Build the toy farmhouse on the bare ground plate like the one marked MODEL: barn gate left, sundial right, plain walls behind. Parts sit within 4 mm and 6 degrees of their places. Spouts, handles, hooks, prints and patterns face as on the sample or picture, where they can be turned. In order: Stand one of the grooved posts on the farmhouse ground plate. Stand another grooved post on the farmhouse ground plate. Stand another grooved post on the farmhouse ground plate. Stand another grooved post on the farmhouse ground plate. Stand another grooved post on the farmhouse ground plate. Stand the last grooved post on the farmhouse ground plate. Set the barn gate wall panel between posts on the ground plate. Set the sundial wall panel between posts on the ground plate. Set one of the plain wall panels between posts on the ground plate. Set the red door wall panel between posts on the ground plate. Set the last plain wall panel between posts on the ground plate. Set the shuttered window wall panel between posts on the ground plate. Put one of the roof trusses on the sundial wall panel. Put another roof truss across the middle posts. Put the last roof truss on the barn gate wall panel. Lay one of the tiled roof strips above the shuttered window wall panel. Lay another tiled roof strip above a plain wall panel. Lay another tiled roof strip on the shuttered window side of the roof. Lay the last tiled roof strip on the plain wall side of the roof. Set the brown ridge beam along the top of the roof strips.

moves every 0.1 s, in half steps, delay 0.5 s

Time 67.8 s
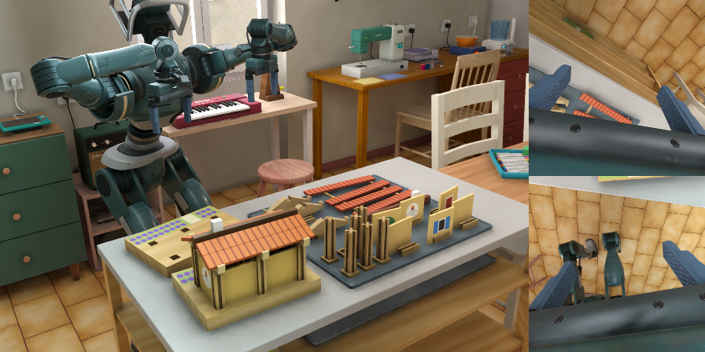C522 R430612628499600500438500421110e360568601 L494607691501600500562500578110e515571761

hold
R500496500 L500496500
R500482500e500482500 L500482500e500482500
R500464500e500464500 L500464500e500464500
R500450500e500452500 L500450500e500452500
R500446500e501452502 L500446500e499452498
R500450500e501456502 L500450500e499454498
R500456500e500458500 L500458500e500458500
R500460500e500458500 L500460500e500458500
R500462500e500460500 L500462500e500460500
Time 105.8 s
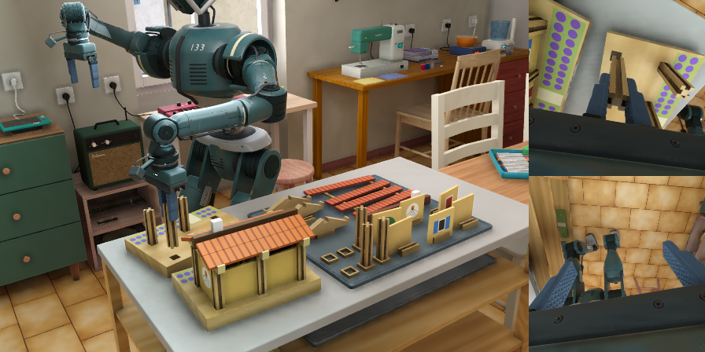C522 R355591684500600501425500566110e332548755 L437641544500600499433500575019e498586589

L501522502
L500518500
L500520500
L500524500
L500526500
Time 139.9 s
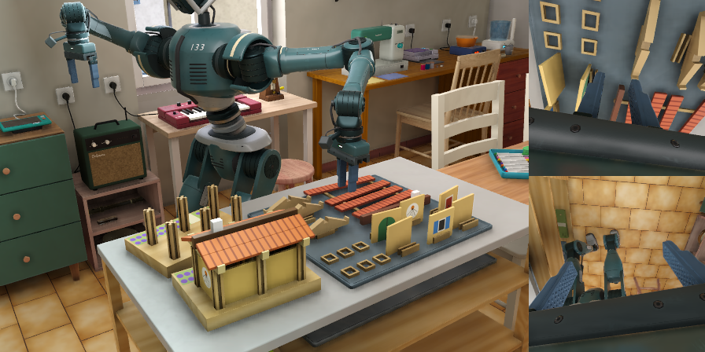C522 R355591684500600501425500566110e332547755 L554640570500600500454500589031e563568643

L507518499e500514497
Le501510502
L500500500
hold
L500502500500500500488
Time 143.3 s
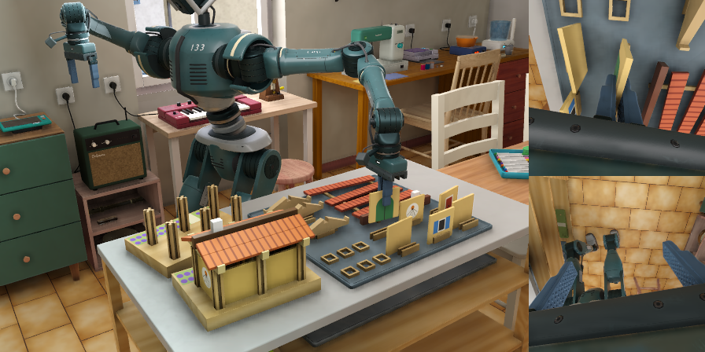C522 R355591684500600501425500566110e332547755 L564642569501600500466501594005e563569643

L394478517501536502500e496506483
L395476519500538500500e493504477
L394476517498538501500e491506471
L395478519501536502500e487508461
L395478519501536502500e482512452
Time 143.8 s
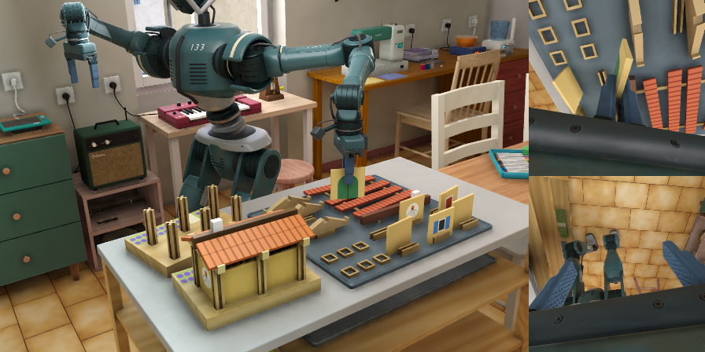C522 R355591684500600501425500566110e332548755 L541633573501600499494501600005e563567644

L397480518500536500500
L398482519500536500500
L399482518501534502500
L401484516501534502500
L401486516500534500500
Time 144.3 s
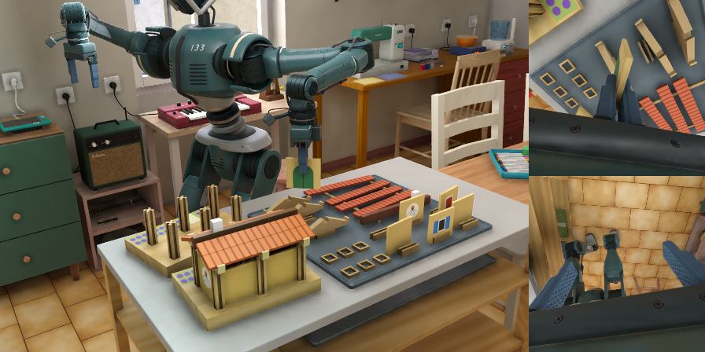C522 R355591684500600501425500566110e332547755 L511626578501600499530501595005e560569635

L404490517500534500500
L408498516500532500500
L417506513500530500500
L444516508500520500500
L471522503500510500500
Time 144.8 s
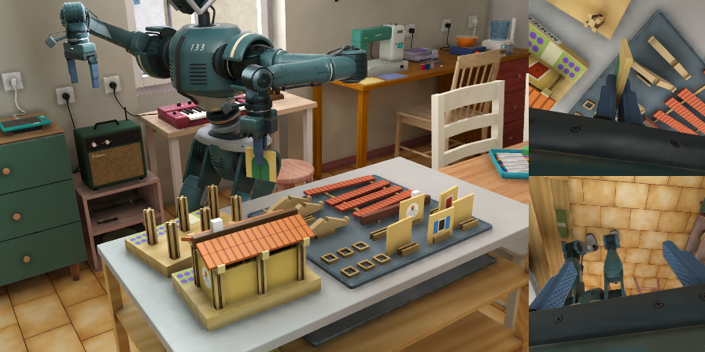C522 R355591684500600501425500566110e332548755 L487622583501600499556501583005e551573618

L491516502
hold
hold
hold
L500500500
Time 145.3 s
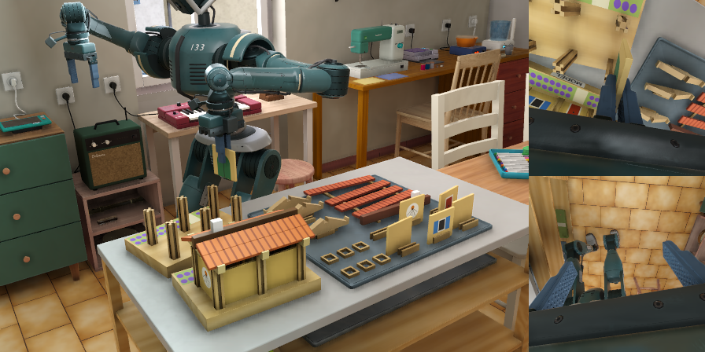C522 R355591684500600501425500566110e332548755 L467624586501600498574500567005e538578606

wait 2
L500514500
L503528500
L503536500
L500532500
L500526500
L500520500
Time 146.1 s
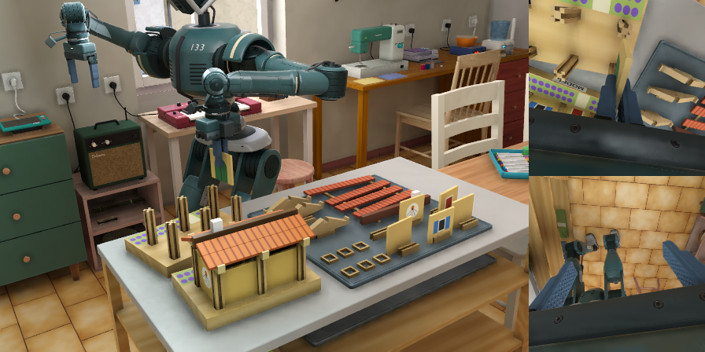C522 R355591684500600501425500566110e332548755 L466626586501600498575500566005e538578605

hold
hold
hold
L500512500
L500528500
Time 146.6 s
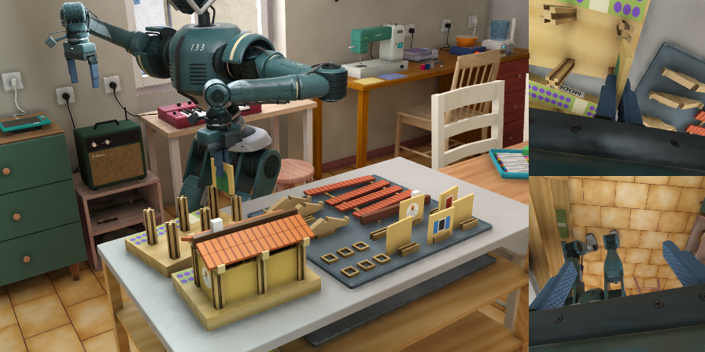C522 R355591684500600501425500566110e332548755 L466634586501600498575500566005e539579606

L500546500
L501558502
L500566503
L501566502
L500552500
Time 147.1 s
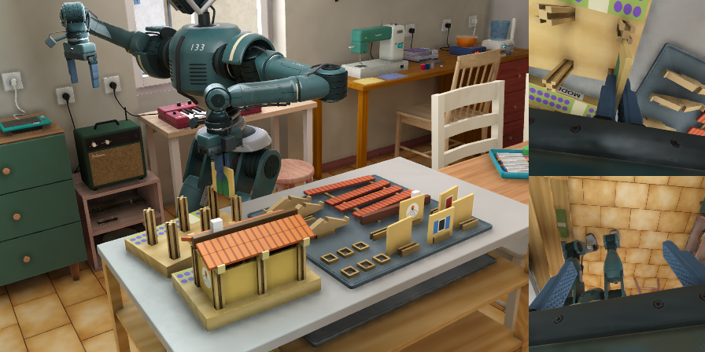C522 R355591684500600501425500566110e332548755 L466637586501600498575500566005e539579606

L500538500
L501524502
L501516502
L501510502
hold
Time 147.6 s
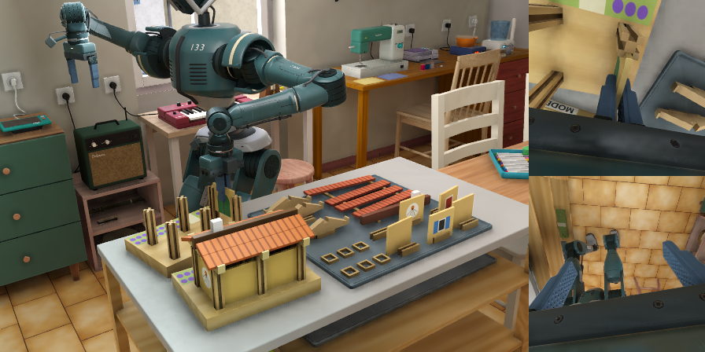C522 R355591684500600501425500566110e332548755 L466653586501600498575501566005e537582605

hold
L501500502502500499511
hold
hold
hold
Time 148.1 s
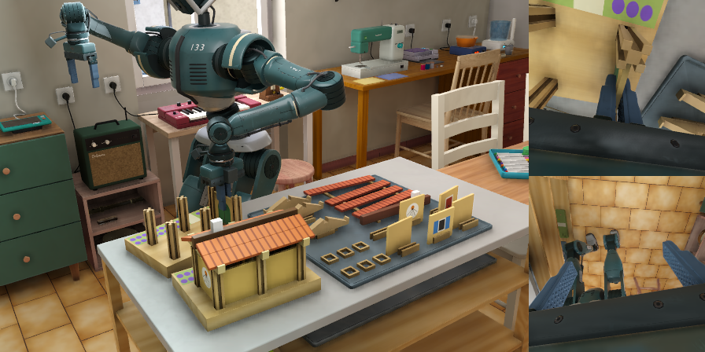C522 R355591684500600501425500566110e332548755 L466657586500600498575501566005e537583605

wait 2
L499484498500500500503
L499464498
L504436499500498500500
L516414500500494500500
L543416500500486500500
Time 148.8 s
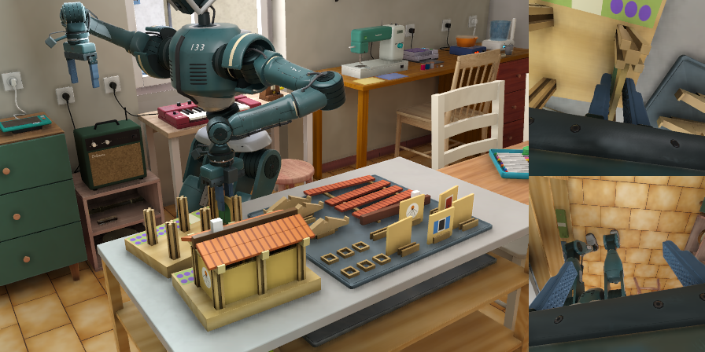C522 R355591684500600501425500566110e332548755 L466657586501600499575500566016e537583605

L574432500500476500500
L597456499500468500500e572458575
L606472501501466502500e566462586
L609486501501464502500e561468593
L611494500500464500500e548468590
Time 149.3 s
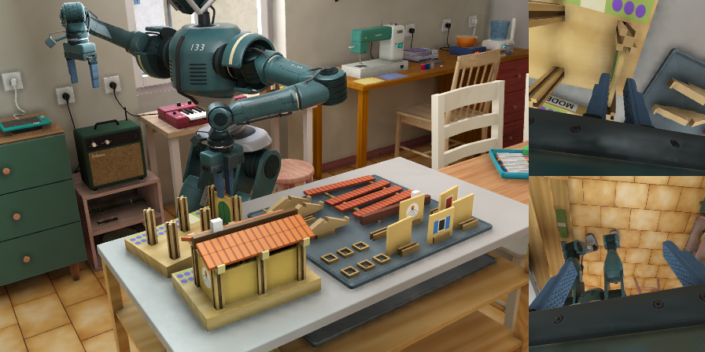C522 R355591684500600501425500566110e332548755 L470640586501600498571500570019e542578608

L611500500500464500500e539470588
L611504500500466500500e532476583
L612508499500466500500
L612510499500464500500
L611512500502464499500
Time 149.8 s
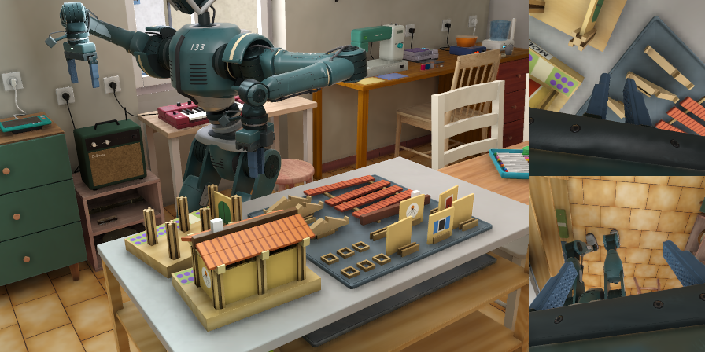C522 R355591684500600501425500566110e332548755 L495633586500600499550501587019e558568631

L611512500502464499500e509492550
L612514499499464498500e506498544
L612514499499464498500e506502537
L611514500500466500500
L611512500500466500500
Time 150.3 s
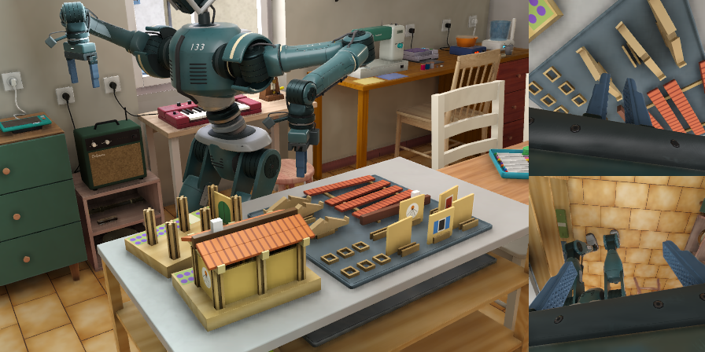C522 R355591684500600501425500566110e332547755 L524634586500600499519501598019e564562650

L611514500499464498500
L611514500499464498500
L608516500502466499500e502518493
L605520500502468499500
L597530499500470500500
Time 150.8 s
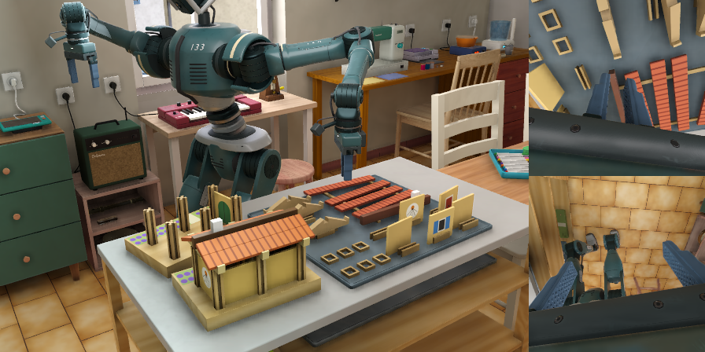C522 R355591684500600501425500566110e332547755 L556638586500600500484500599019e565563659

L584536499499474498500
L555536500500482497500
L528532499500490497500
L510520499
hold
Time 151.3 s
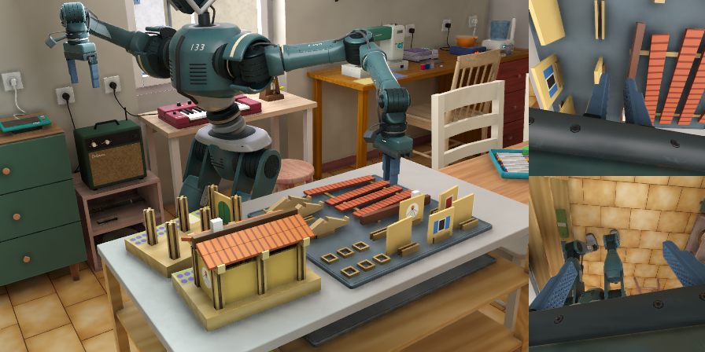C522 R355591684500600501425500566110e332548755 L582643586500600500457500590019e566567656

hold
hold
L500514500
L499530498
L499542498
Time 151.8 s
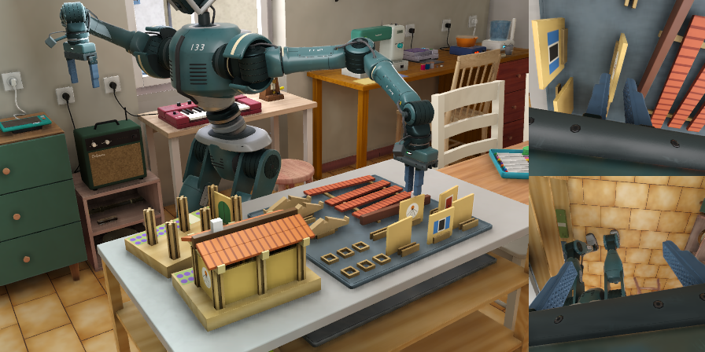C522 R355591684500600501425500566110e332548755 L592650586500600500447500585019e565570653

L500548500
L498544501e501526492
L500536500
L500520500
hold
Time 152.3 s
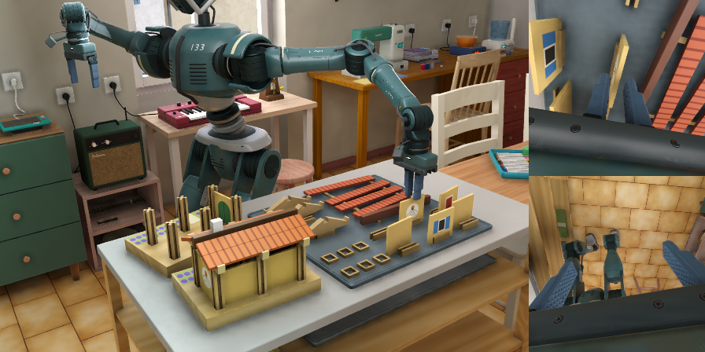C522 R355591684500600501425500566110e332548755 L592657586501600500447500585019e565572651

hold
L500500500500500500481
hold
L500500500
hold
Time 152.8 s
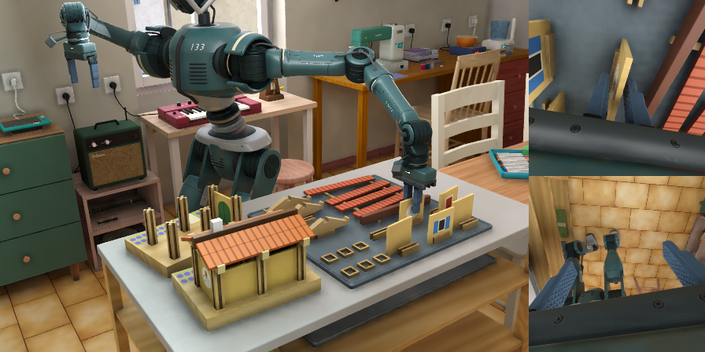C522 R355591684500600501425500566110e332547755 L592663586501600500447501585019e565576650

hold
hold
hold
hold
L500484500
L500464500
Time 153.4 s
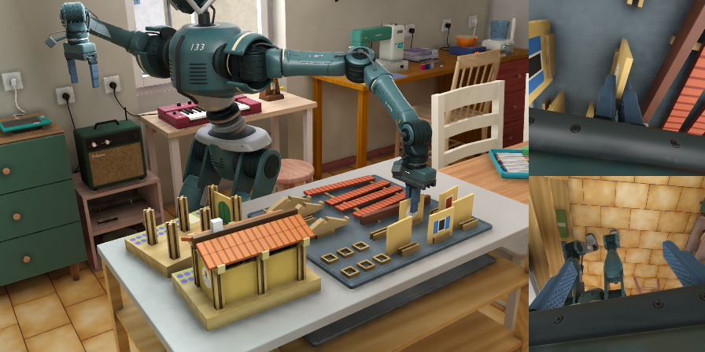C522 R355591684500600501425500566110e332547755 L592663586501600500447500585005e565576650

L494436500500502500500
L483414496500504500500
L457412490500510500500
L430424486501518502500e500470518
L411444482501522502500
L401458480501524502500
L395468479500526500500
